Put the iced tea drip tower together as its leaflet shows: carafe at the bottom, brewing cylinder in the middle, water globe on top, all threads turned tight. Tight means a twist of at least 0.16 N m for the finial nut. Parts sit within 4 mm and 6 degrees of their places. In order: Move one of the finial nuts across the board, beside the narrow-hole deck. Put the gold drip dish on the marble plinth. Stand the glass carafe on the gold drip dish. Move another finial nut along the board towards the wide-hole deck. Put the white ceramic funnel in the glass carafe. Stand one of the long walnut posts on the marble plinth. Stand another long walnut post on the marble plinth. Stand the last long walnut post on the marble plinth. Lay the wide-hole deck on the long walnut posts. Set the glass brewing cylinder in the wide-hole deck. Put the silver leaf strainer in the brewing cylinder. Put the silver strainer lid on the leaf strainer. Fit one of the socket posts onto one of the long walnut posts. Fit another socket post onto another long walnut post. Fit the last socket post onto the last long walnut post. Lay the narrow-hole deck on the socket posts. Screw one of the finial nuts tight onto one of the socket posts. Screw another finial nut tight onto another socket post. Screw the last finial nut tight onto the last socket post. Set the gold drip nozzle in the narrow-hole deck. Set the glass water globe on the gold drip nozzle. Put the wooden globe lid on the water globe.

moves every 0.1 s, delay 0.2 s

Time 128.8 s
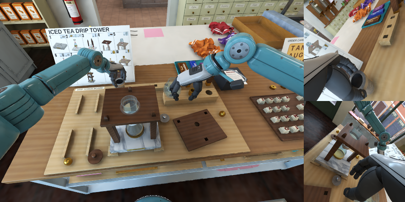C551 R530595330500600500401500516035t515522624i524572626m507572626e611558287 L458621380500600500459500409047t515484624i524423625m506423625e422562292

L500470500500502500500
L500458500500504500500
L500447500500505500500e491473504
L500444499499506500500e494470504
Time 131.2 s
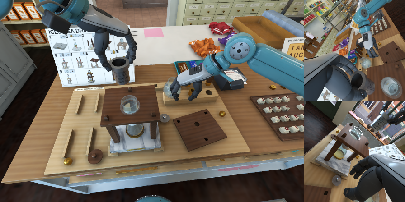C551 R530595330500600500401500516035t515522624i524572626m507572626e611558287 L480555323499600501421499438046t515484624i524424625m507423625e398534286

L504519490499501499500
L502516496499501499500
L500509499
L500503500
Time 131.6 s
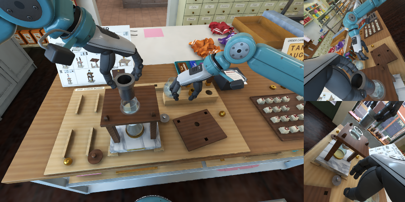C551 R530595330500600500401500516035t515522624i524572626m507572626e611558287 L483562315499600500419499441046t515484624i524424625m507423625e397538285

hold
hold
L500501500
L500502500502500500500
L500503500
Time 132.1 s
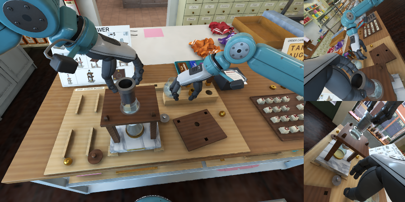C551 R530595330500600500401500516035t515522624i524572626m507572626e611558287 L483563315499600500419499441046t515484624i524424625m507423625e397539285

L500504500
L500504500
L500503500
L500502500
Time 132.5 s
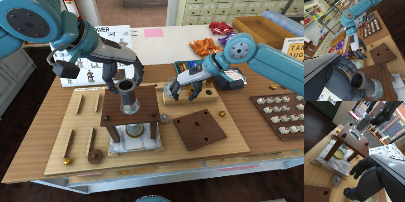C551 R530595330500600500401500516035t515522624i524572626m507572626e611558287 L483565315499600501419500441046t515484624i524424625m507423625e397540284

L500503500
L500503500
L500504500
L500505500
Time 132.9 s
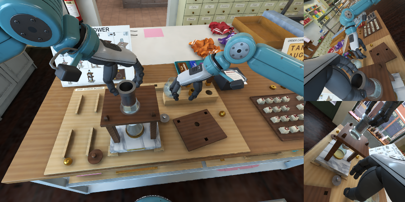C551 R530595330500600500401500516035t515522624i524572626m507572626e611558287 L483566315499600501419500441046t515484624i524424625m507423625e396541284

L500505500
L500505500
L500505500
L500505500
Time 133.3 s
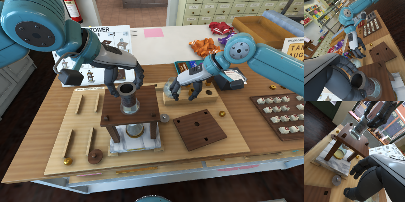C551 R530595330500600500401500516035t515522624i524572626m507572626e611558287 L483568315500600501419500441046t515484624i524424625m507423625e396542284

L500505500
L500505500
L500505500
L500505500
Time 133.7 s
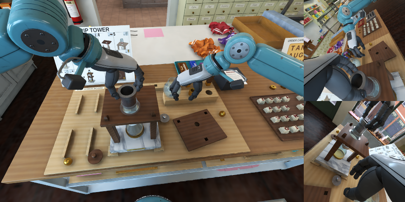C551 R530595330500600500401500516035t515522624i524572626m507572626e611558287 L483571315499600501419500441046t515484624i524424625m507423625e396543284

L500505500
L500505500
L500505500
L500505500
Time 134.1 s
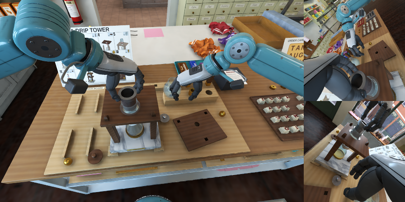C551 R530595330500600500401500516035t515522624i524572626m507572626e611558287 L483573315499600501419500441046t515484624i524424625m507423625e396545284

L500505500
L500505500e499499499
L500506500
L500505500
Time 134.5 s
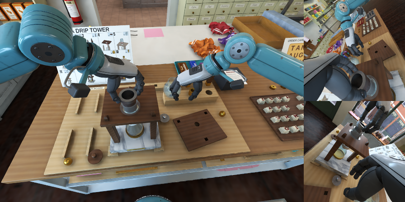C551 R530595330500600500401500516035t515522624i524572626m507572626e611558287 L483575315499600501419500441046t515484624i524424625m507423625e395545283

L500505500
L500505500
L500505499
L500504500
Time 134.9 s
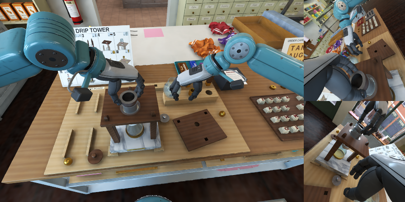C551 R530595331500600500401500516035t515522624i524572626m507572626e611558287 L483578315499600501419500441046t515484624i524424625m507423625e395546283

L500504500
L500503500
L500502500
L500502500
